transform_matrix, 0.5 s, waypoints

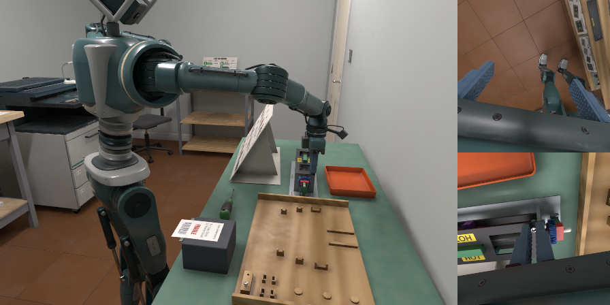R 507 -434 93, 0 0 -100, -71 -71 0, 8. L 367 328 270, 0 0 -100, 0 -100 0, 110. Base. Camera -343 -1041 532, 58 73 -35, 78 -62 -1
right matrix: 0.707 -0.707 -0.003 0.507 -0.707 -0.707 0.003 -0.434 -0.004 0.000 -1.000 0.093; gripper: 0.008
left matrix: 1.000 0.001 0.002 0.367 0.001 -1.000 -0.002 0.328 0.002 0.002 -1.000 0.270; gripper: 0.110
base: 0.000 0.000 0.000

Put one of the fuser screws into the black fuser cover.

right matrix: -0.404 -0.915 0.001 0.507 -0.915 0.404 0.001 -0.434 -0.002 0.000 -1.000 0.092; gripper: 0.000
